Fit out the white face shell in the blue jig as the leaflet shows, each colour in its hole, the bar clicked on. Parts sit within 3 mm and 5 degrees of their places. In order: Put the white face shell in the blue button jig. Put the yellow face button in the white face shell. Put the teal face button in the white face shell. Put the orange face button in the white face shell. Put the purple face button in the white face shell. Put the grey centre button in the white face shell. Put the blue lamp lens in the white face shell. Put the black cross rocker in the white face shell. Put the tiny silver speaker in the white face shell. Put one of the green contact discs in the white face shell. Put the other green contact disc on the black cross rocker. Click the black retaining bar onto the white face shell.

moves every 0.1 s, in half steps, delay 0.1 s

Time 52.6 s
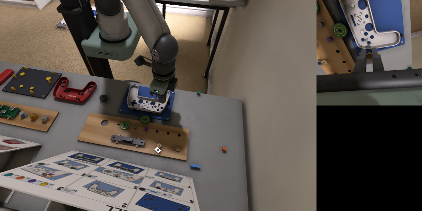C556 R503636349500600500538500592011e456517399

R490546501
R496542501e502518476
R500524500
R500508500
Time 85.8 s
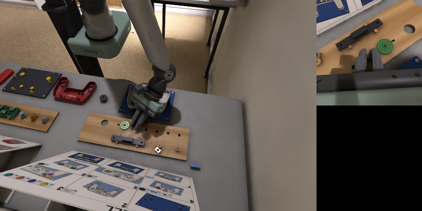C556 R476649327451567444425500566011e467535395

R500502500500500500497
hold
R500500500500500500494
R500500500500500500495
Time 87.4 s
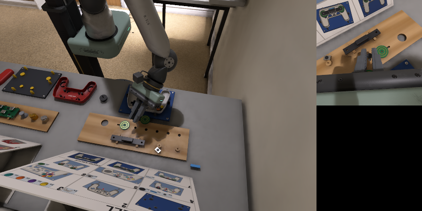C556 R477636329452567443424500565010e463528400

R516488543500472500500
R520496552500466500500
R523500558500466500500
R524500559500466500500
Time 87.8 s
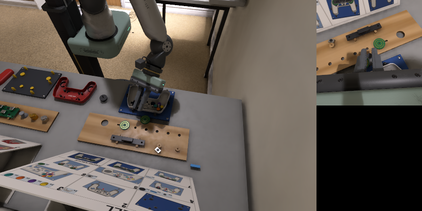C556 R481634339465567434412500547010e461521408

R523502556500468500500
R520504548502470499500
R517510539502474499500e491490511
R511524528500484500500e504506492
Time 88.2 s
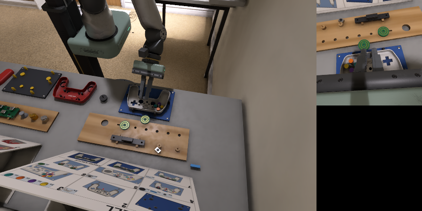C556 R486634350482567428403500524010e460516415

R507538521
R504542511
R501536504
R500522500
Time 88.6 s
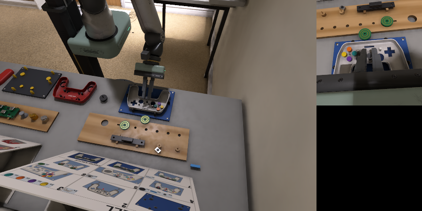C556 R487642354485567427402500520010e463519412

hold
hold
hold
R499502498
R499506498
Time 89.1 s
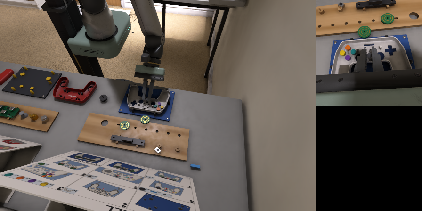C556 R487644354485567427402500520010e464521410

R499510498
R500508500
hold
hold
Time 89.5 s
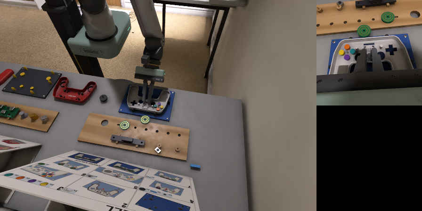C556 R487645354485567427402500520010e465522409

R500500500500500500510
R500500500500500500505
hold
hold
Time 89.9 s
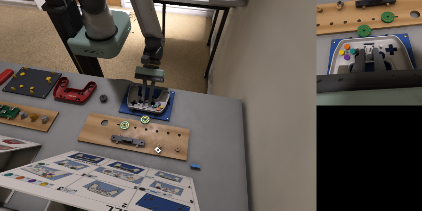C556 R487645354485567427402500520015e465522409

R500496500
R501478497
R504456494500500500527
R513446481
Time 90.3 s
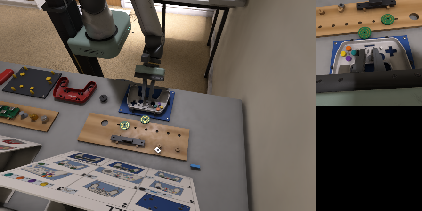C556 R487642354485567427402500520018e464520411

R524450465
R539466440
R552484422500498500500
R559496413
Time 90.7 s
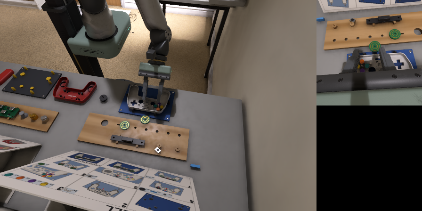C556 R494633344485567427402500520042e461517414

R559498413e520538453
R559500413e520544451
R559500411e523548454
R561500412e523550456
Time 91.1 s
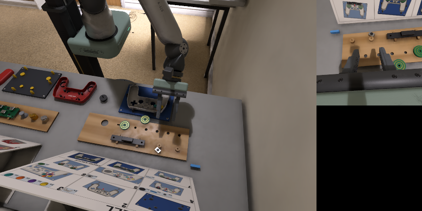C556 R507633324485567428402500519042e465525404

R559500413497498499500e523554454
R559502413
R559502413500498500500
R554508421500498500500
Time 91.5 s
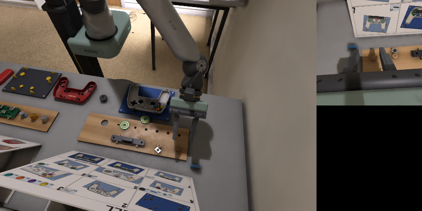C556 R520633305486567427402500519042e471538394

R545518432
R535530453
R522538472
R511540488
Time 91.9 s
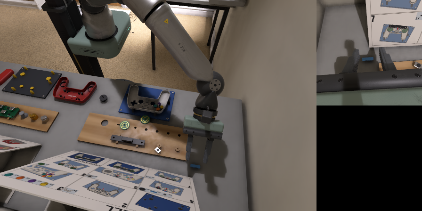C556 R529637292486567427402500518042e476553387

R504540494
R501526497
hold
hold
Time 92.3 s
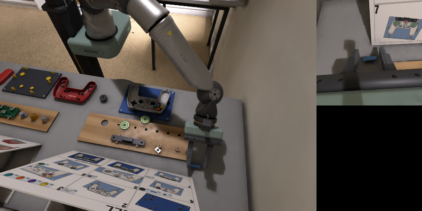C556 R530644290486567427402500518042e479559385

hold
R500516500500498500500
R500528500
R500526500
R500514500
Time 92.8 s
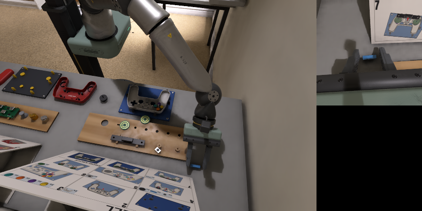C556 R530647290487567427402500517042e479561385

hold
hold
R503500501500500500484
hold
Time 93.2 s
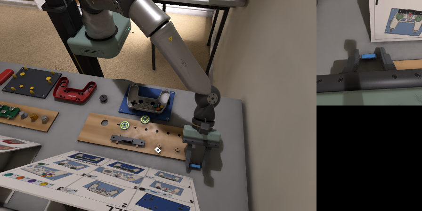C556 R530649290487567427401500517042e480562384

hold
hold
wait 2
R500480500
R500460500e485478501
